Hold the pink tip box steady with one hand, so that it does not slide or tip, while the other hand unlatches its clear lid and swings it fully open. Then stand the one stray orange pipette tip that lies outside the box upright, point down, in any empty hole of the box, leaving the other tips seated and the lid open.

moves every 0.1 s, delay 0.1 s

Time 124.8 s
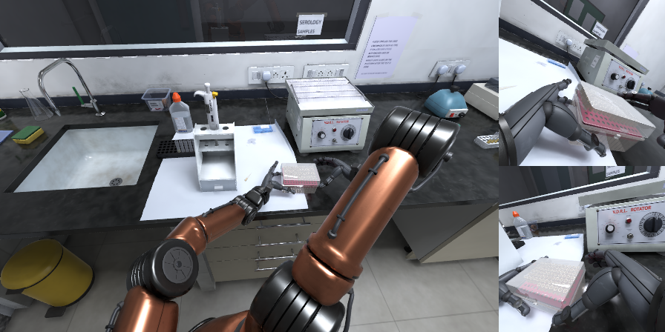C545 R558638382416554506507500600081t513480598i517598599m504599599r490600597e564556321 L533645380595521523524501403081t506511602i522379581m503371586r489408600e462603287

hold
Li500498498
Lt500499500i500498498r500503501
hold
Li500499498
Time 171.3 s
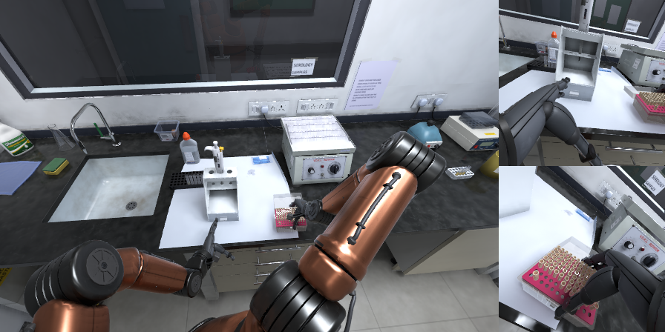C545 R541688373475597500502501600081t512488603i518588605m503589605r490588602e573573325 L481684343576553538545500411081t497523595i523376578m503371586r486383587e433593280

R484498521499496506500
R481499526499494506500i500495501r500497501
R480499529500493503500
R481500530501493501500t500512503i500494501m500493501
R481500531501492499500t500514503m501491501r500496501
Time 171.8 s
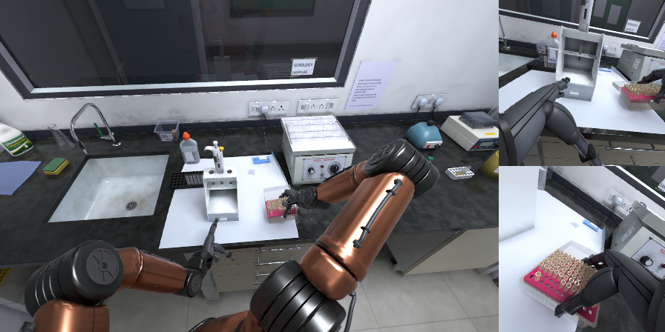C545 R531687386467594495491502600081t513490603i518583606m503590605r489589602e572581329 L481684343576553538545500411081t497523595i523376578m503371586r486383587e433593280

R483499532501492498500i499500500
R484499532501492497500
R485500532500492498500
R486500533500493499500
R488500533501493499500t498514503r501496501
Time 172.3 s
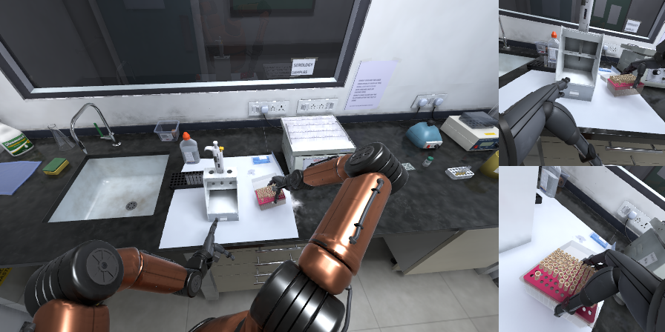C545 R522687403471595491476502597081t513490603i518583606m503589605r489589602e567591336 L481684343576553538545500411081t497523595i523376578m503371586r486383587e433593280

R487500533500492500500
R485500532500492500500
R481500529500493500500
R476500526500494500500
R472501523500493501500
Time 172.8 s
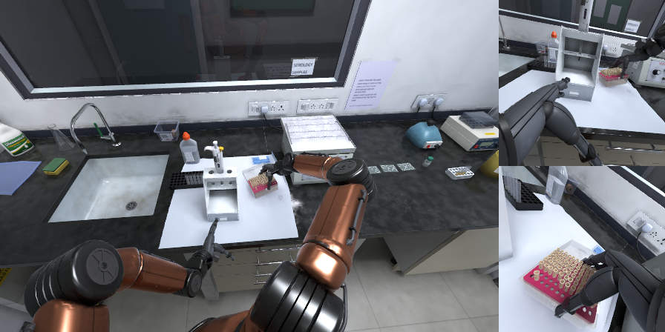C545 R515687419472595487464502593081t512489603i518583606m503589605r489589602e561604341 L481684343576553538545500411081t497523595i523376578m503371586r486383587e433593280

R471502522501494500500
R471503518501495500500
R473503514500495500500
R478503509500497500500t501515504i499501500
R484502506501498500500
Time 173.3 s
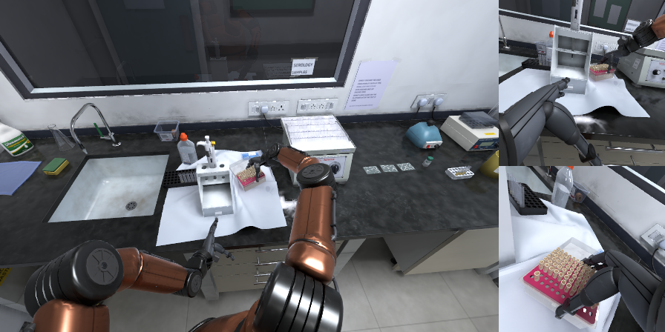C545 R499688430473595484453502588081t511489603i518583606m503589605r489589602e542616348 L481684343576553538545500411081t497523595i523376578m503371586r486383587e433593280

R491501503
hold
R499500500500500499500
hold
hold
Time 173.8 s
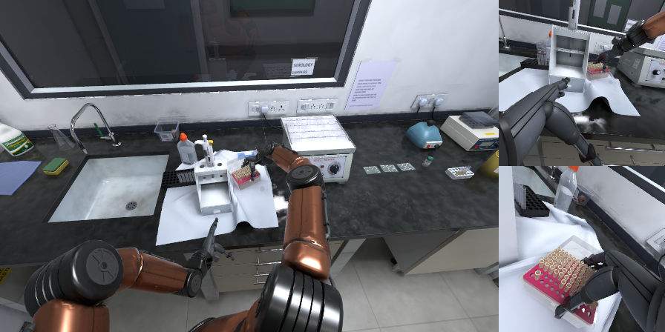C545 R496688431474595484451502587081t512489603i518584606m503589605r489589602e539617349 L481684343576553538545500411081t497523595i523376578m503371586r486383587e433593280

hold
R501503500500500503500
R502505500500500506500
R503506500500500507500
R503506500500500506500
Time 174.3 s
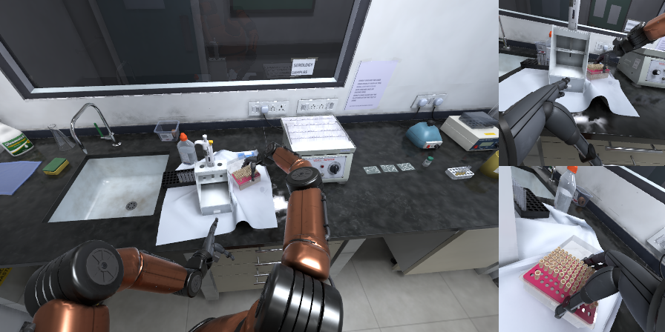C545 R496689431469593483451499587081t512489603i518584606m503589605r489589602e539621348 L481684343576553538545500411081t497523595i523376578m503371586r486383587e433593280

R502505500500500505500
R501504500500500504500
hold
hold
R502503498
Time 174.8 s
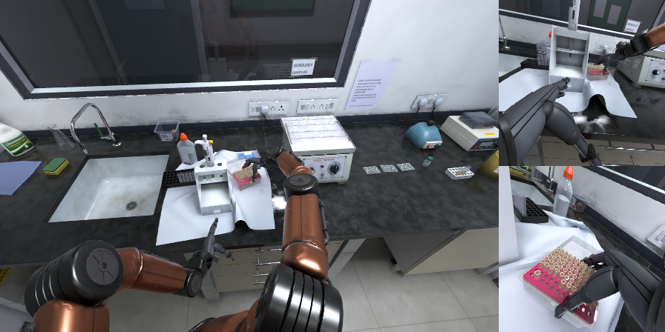C544 R497691432462591483451495587081t513489603i518584606m503589605r489589602e537625348 L481684343576553538545500411081t497523595i523376578m503371586r486383587e433594281

R505503497
R508502495
R510502494
R513502493t498513503i499497500m501490501r501495501
R513502492
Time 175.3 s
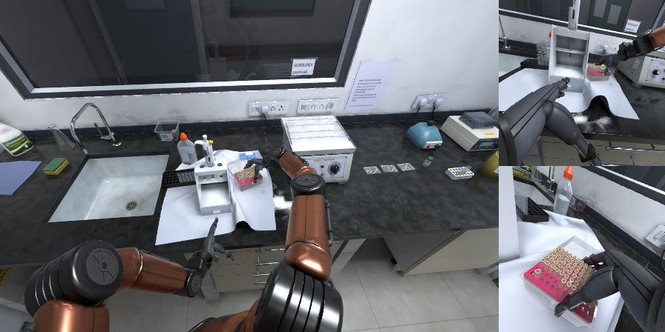C545 R500691430462591484451495587081t514490604i518585606m503590605r489589602e543624346 L481684343576553538545500411081t497523595i523376578m503371586r486383587e433594280

R513502491
R512502492
hold
R503501498
hold
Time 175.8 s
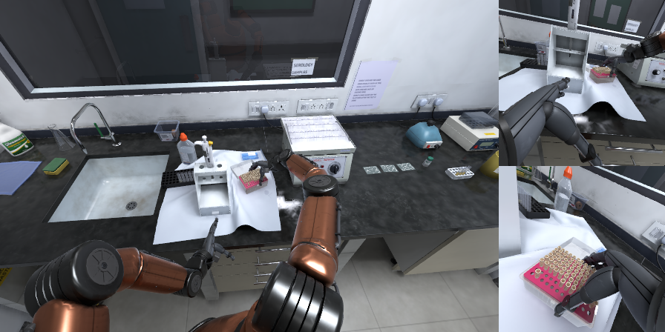C545 R506691427462591484451495587081t514490603i518585605m503589605r490589602e550622344 L481684343576553538545500411081t497523595i523376578m503371586r486383587e433593280

hold
hold
Rt497513503i499498501r501495501
R501502499
R503502498
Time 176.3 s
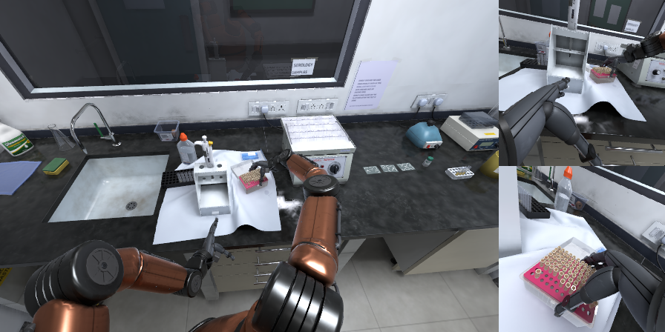C545 R506691426462591484451495587081t513490603i518585605m503589605r490589602e550622344 L481684343576553538545500411081t497523595i523376578m503371586r486383587e433593280

R506503496
R510503495
R512503493
R513503493
R514503492t496512503r500494502
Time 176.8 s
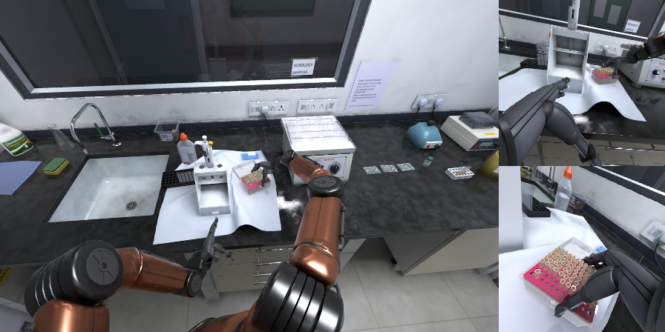C545 R510691424462591484451495587081t513490603i518585605m503589605r490589602e555621342 L481684343576553538545500411081t497523595i523376578m503371586r486383587e433594280

R515503492
R514503493
R512503494
R510503495r501496501
R506503496
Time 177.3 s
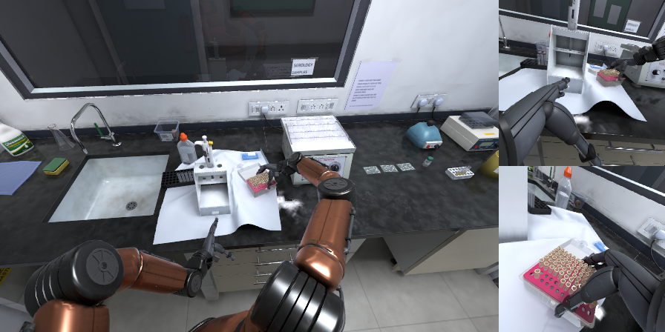C545 R516691421462591484451495587081t513490603i518585605m503589605r490589602e560620340 L481684343576553538545500411081t497523595i523376578m503371586r486383587e433594280

hold
hold
hold
R500500500500500500500
hold
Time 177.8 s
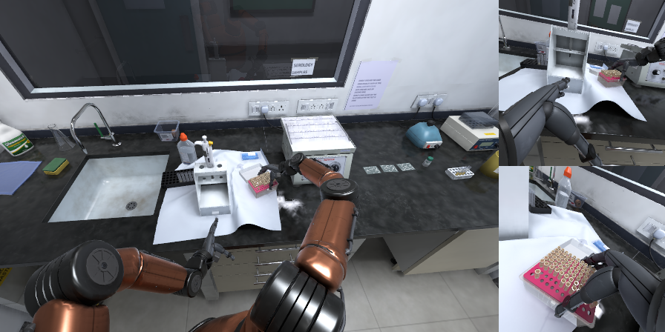C545 R517691421462591484451495587081t513490603i518585605m503589605r490589602e561620339 L481684343576553538545500411081t497523595i523376578m503371586r486383587e433593280

hold
hold
R500500500
hold
hold
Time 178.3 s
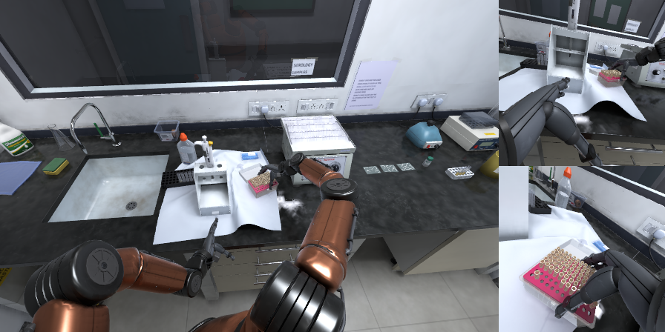C545 R517691421462591484451495587081t512489603i518584606m503589605r490589602e560620339 L481684343576553538545500411081t497523595i523376578m503371586r486383587e433593280

Rt499512503m501491501r500495501
Rt499509502i499499500m501494501r500497501
Rt500502501m500498500r500499500
Rt500499500i500501500m500501500r500502499
Rt500497499i500503499m500504499r500504498
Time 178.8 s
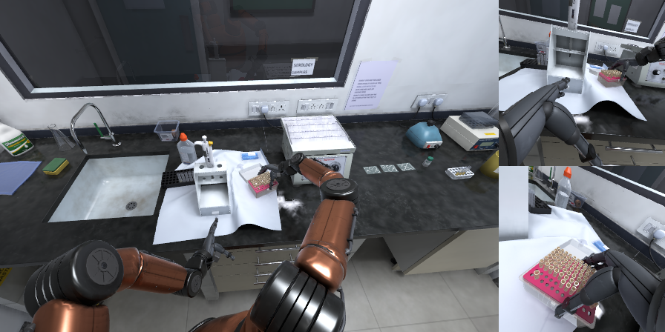C545 R517691421462591484451495587081t512489603i518584605m503589605r490589602e560620339 L481684343576553538545500411081t497523595i523376578m503371586r486383587e433593280

Rt500495498i500506498m500506498r500506497
Rt500493496i500513494m500509495r500509495
Rt500495497i499514492m500505497r500505498
Rt500498498i500512492m500502498r500502499
Ri500503497m500499500
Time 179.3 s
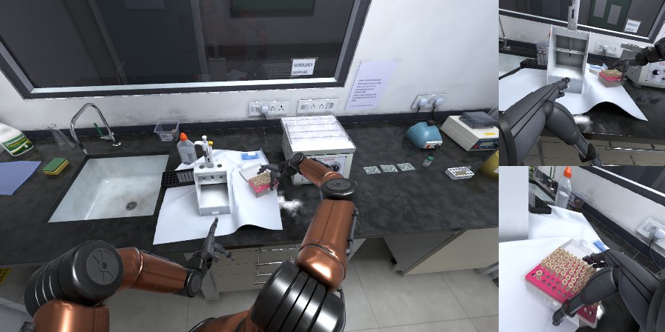C545 R517691421462591484451495587081t512481599i518596601m503598601r489598598e560620339 L481684343576553538545500411081t497523595i523376578m503371586r486383587e433593280

Ri500499500
Ri500497502
hold
Ri500499501
Rt500501500
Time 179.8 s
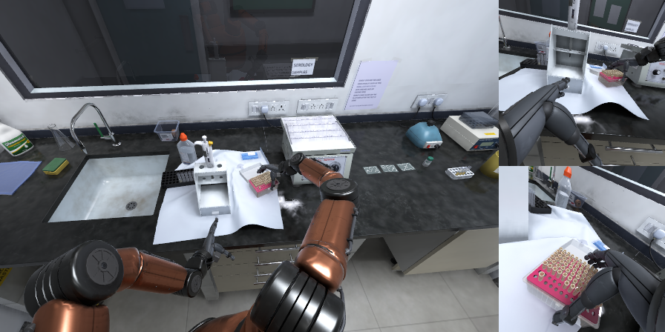C545 R517691421462591484451495587081t512482599i518596600m503597601r489597598e560620339 L481684343576553538545500411081t497523595i523376578m503371586r486383587e433593280

hold
hold
hold
R501494499
R502487498
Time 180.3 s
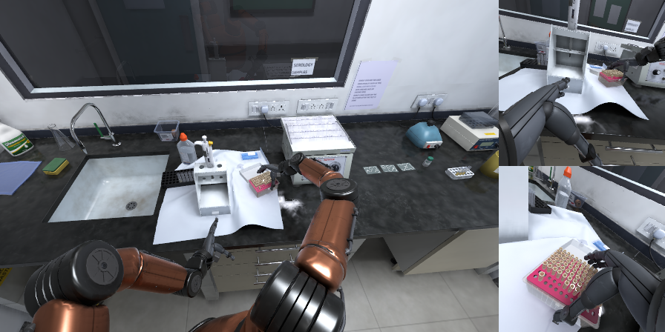C545 R517691421462591484451495587081t513483599i518596600m503597601r489597598e560620339 L481684343576553538545500411081t497523595i523376578m503371586r486383587e433593280

R502474493500500498500
R502465485501500497500
R505474469503499494500
R507488454504498492500
R508495447504498491500
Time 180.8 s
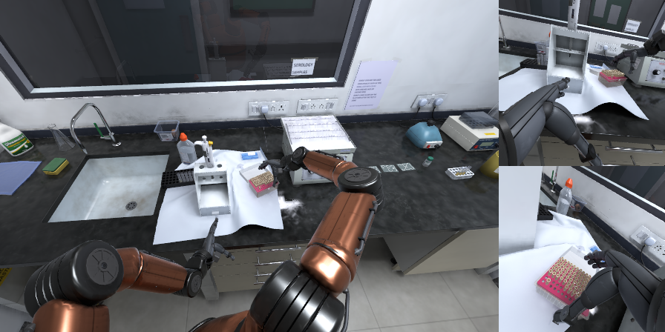C545 R519679411469594486450496587081t512483599i518596600m503597601r489597598e573598332 L481684343576553538545500411081t497523595i523376578m503371586r486383587e433594280

R506498445504497490500
R505501445505497489500
R505505446505497490500
R506513449504497491500
R506521452504498491500
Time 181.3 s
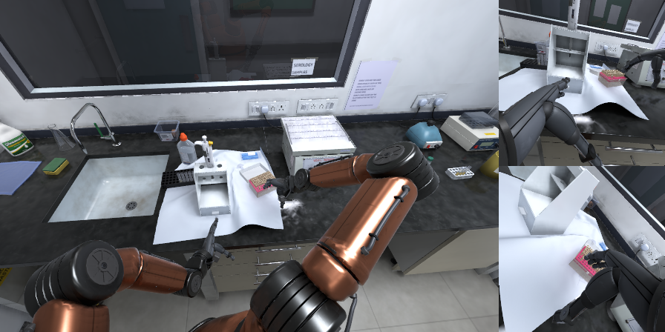C545 R524680381488599495446498584081t512483599i518596600m503597601r489597598e573574326 L481684343576553538545500411081t497523595i523376578m503371586r486383587e433594280

R505527455503498492500
R505528460503498493500
R504518476502499495500
R502505492
R500500499
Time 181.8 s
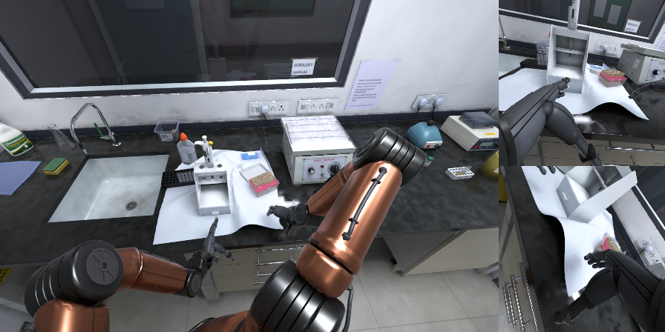C545 R527692363500600501444500583081t512483599i518596600m503597601r489597598e567574331 L481684343576553538545500411081t497523595i523376578m503371586r486383587e433593280

hold
hold
hold
hold
hold
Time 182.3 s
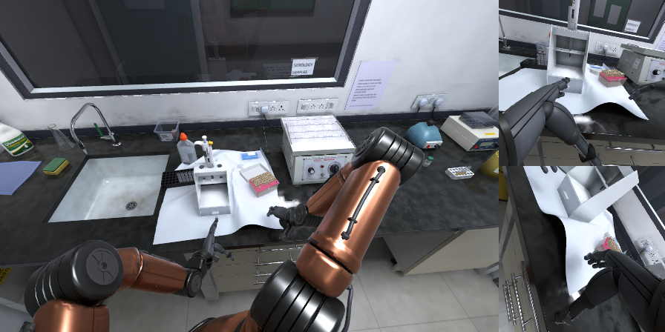C545 R527692363500600500444500583081t512483599i518596600m503597601r489597598e567574331 L481684343576553538545500411081t497523595i523376578m503371586r486383587e433593280

Rt504502502i500502499
Rt525517504i501508496m500505499r500502499
Rt547544497i503515490m500515496r499508496
Rt549569480i504518487m500523492r498514493
Rt522581464i504517485m501525487r496520487
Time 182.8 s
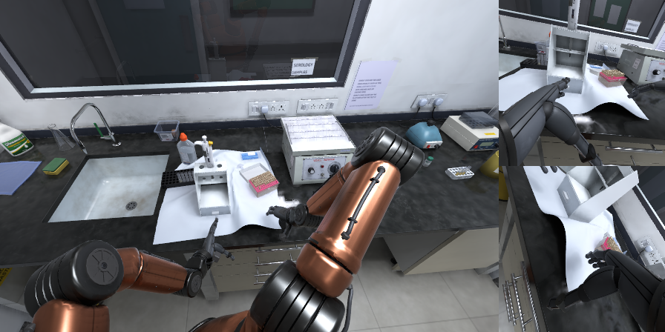C545 R527692363500600500444500583081t548507602i519607594m503607599r489602596e567574331 L481684343576553538545500411081t497523595i523376578m503371586r486383587e433593280

Rt492566465m501517488r497514490
Rt481539479r498508493
Rt484517491m500503496r499505495
Rt494506496
R500506499t494504498
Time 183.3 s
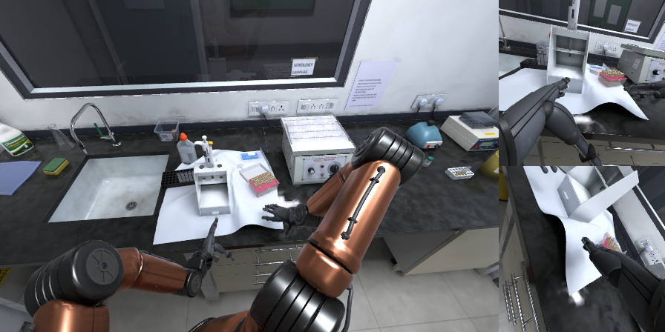C545 R527692363500600500444500583028t551584564i523620581m504628586r485620583e567574331 L481684343576553538545500411081t497523595i523376578m503371586r486383587e433593280

R500518499
R500523500m500500501
R500522500
R500517500
R500511500
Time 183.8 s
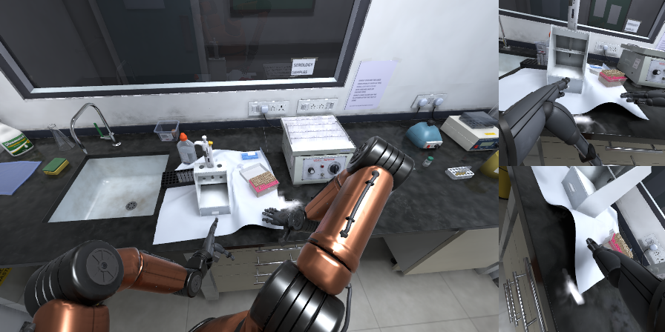C545 R527700363500600500444500583025t547587562i523620581m504629586r485622582e568583333 L481684343576553538545500411081t497523595i523376578m503371586r486383587e433593280

R500506499
Rm500500499
R500500500
hold
hold
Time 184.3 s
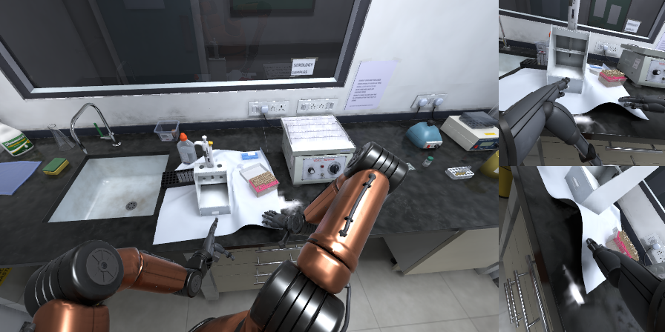C545 R527704363500600500444500583025t547587562i523620581m504628586r485622582e568586334 L481684343576553538545500411081t497523595i523376578m503371586r486383587e433593280

R500500499
R500502499
R501502499m500500501
R501501499
R500501499
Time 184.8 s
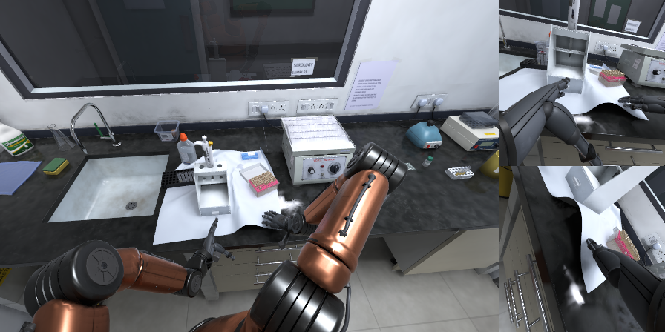C545 R527704362500600500444500583025t547587562i523620581m504629585r485622582e568587334 L481684343576553538545500411081t497523595i523376578m503371586r486383587e433593280

R500502499
R502502498
R505501497
R508500495
R510500494
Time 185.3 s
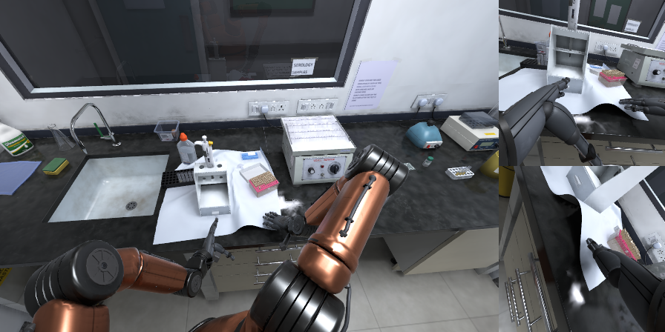C545 R528705362500600500444500583025t547587562i523620581m504629586r485622582e569588334 L481684343576553538545500411081t497523595i523376578m503371586r486383587e433593280

R512499494
R513499494
R512499493
R512499493
R512499494
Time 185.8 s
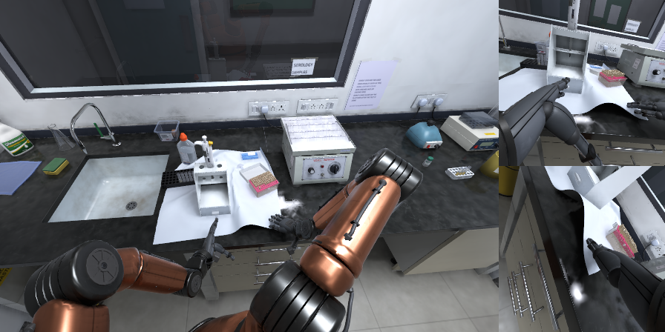C545 R535705358500600500444500583025t547587562i523620581m504629586r485622582e574587329 L481684343576553538545500411081t497523595i523376578m503371586r486383587e433593280

R511499494
R510499494
R509499495
R508500496
R507500496
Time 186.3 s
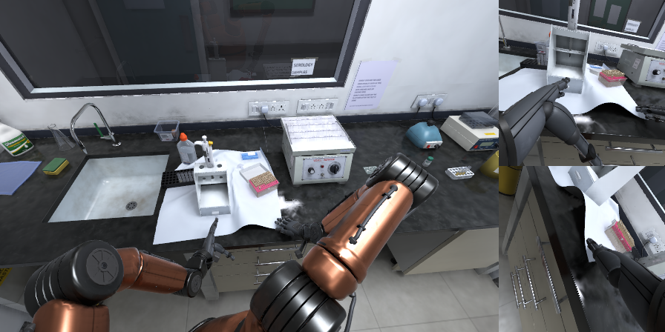C545 R540705355500600500444500583025t547587562i523620581m504629586r485622582e578586325 L481684343576553538545500411081t497523595i523376578m503371586r486383587e433593280

R504500497
hold
hold
R503479500 L505500502504501506500t513486509i496516516m500518514r503518512
R504459502 L510501504508503512500t515476510i495532526m500550520r504528516
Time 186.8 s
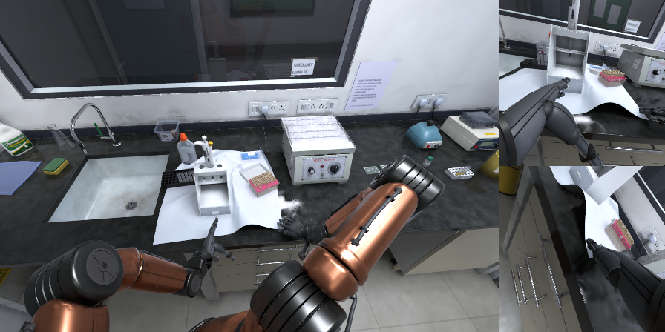C545 R542704354500600500444500583025t547587562i523620581m504629586r485622582e579583322 L481684343575554538545501411081t497523595i523377578m503372586r486383587e434593281

R501456512500501501500 L512502504510503515500i495531522m500547516r503526513
R497462523499502502500 L512502504510503515500t506485503i498525514r501520505
R493469533498502503500 L512503505510503515500t502495500i499518505m500512500r500513501
R490475540498502503500 L511503505510503514500t501516495m500512500r500513500
R489480543498502504500 L512502504510503514500t501516496i500511500m500512500r500513500
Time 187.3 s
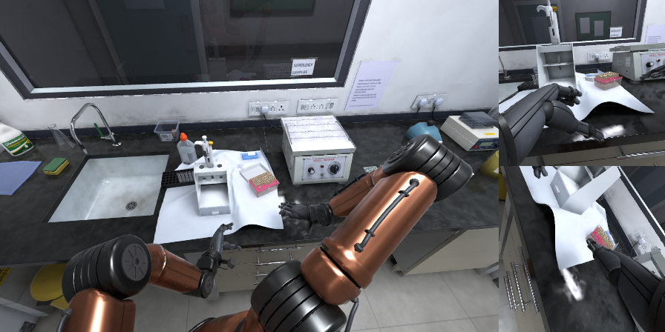C545 R541683366497600498446500584025t547587562i523620581m504629586r485622582e576569318 L487686346561565545535529411068t512500604i518417605m503422605r489418602e447595285

R488484544498502504500 L512502504510503515500i500512500m500505500r500513500
R488488545498503504500 L512502504509503515500t500504499i500512500m500504500r500505500
R487490545498503504500 L512503504509503514500t500498501i500506500r500505500e527507503
R486492546498502504500 L511503505510503514500t500495503i500504500
R487494546498502503500 L511503504510503514500t500492503i500502500
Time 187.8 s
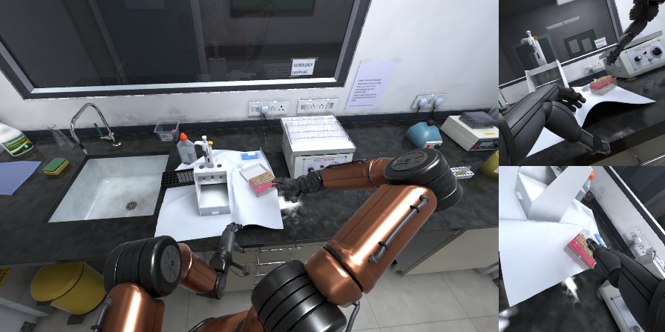C545 R534676388490599494449500586025t547587562i523620581m504629586r485622582e580579320 L492687348546571553520550416070t513514601i517431605m503432605r489431602e458597286

R487496546498502503500 L511503504510503514500t500489502
R486497542499502503500 L512503504509503515500t500490501
R491498525 L512503504509503515500t500487500
R498499508 L512503504510503514500t500488500
L511503504510503514500
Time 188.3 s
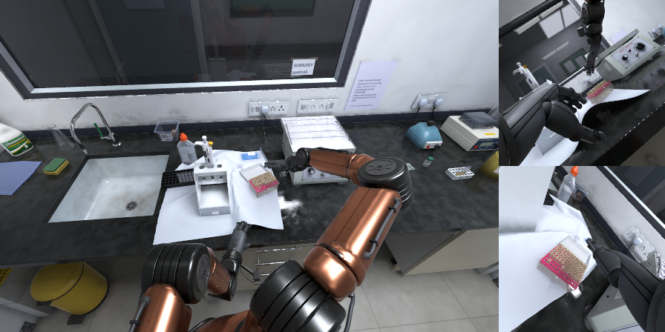C545 R527674410484598491452500588025t547587562i523620581m504629586r485622582e574593330 L499690351528570565496569428052t513497604i517433605m503433605r489433602e472604286

L510503504509503513500t500497500i500503500m500502500
L507502502505502508500t500496500i500501500m500501500
L502501500502501503500i500502500m500501500
Lt500491500i500503500m500502500
Lt500498500i500499500m500499500
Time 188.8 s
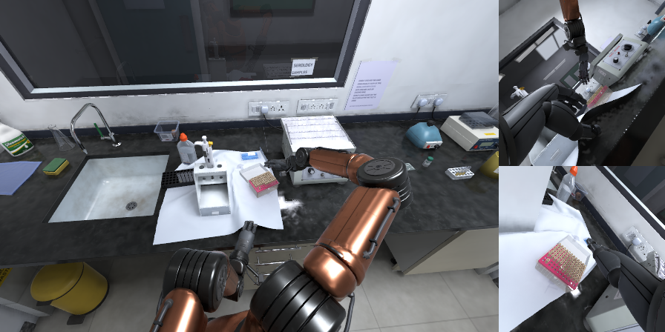C545 R527674410485598492452500588025t547587562i523620581m504629586r485622582e574593330 L502691353520567572482574436043t513490604i517435605m503434605r489433602e476607285

L500499502
L502500513
L504501523
L504501527
L503501526
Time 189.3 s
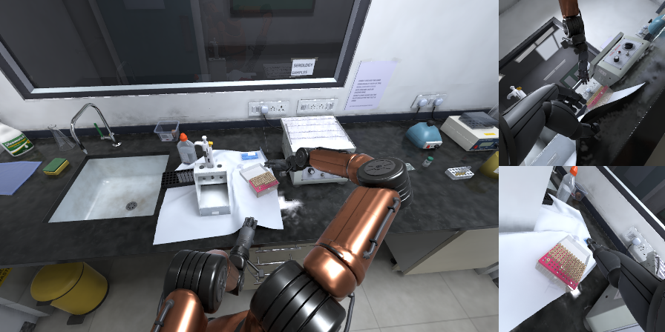C545 R527674410485598492452500588025t547587562i523620581m504629586r485622582e574593330 L503691359520567572482575436042t513487604i517434605m503433605r489433602e476609285

L503501522
L502501516
L501500509
hold
hold
